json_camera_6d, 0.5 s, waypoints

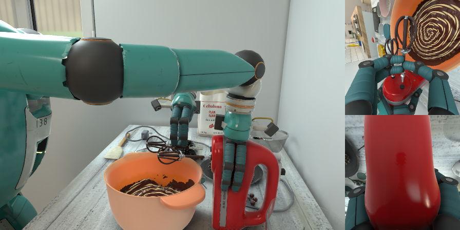R 126 132 608, -9 96 27, -13 26 -96, 70, tips 0 -43 146, 12 43 147, -12 46 147. L 15 75 626, -11 82 -57, 8 57 81, 0, tips 0 9 130, 12 -5 131, -12 -6 130. Base. Camera 1195, 0 -96 -27
{"right": {"position": [0.126, 0.132, 0.608], "rotation": [0.988, 0.117, -0.098, -0.126, 0.257, -0.958], "gripper": 0.070, "thumb": [0.000, -0.043, 0.146], "index": [0.012, 0.043, 0.147], "middle": [-0.012, 0.046, 0.147]}, "left": {"position": [0.015, 0.075, 0.626], "rotation": [-0.991, -0.042, 0.130, 0.083, 0.574, 0.815], "gripper": 0.000, "thumb": [0.000, 0.009, 0.130], "index": [0.012, -0.005, 0.131], "middle": [-0.012, -0.006, 0.130]}, "base": [0.000, 0.000, 0.000]}

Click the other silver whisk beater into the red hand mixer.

{"right": {"position": [0.126, 0.137, 0.608], "rotation": [0.988, 0.126, -0.094, -0.124, 0.258, -0.958], "gripper": 0.056, "thumb": [0.000, -0.001, 0.131], "index": [0.012, 0.008, 0.139], "middle": [-0.012, 0.010, 0.139]}, "left": {"position": [0.021, 0.077, 0.624], "rotation": [-0.991, -0.035, 0.130, 0.087, 0.572, 0.816], "gripper": 0.000, "thumb": [0.000, -0.012, 0.111], "index": [0.012, 0.014, 0.116], "middle": [-0.012, 0.013, 0.116]}, "base": [0.000, 0.000, 0.000]}
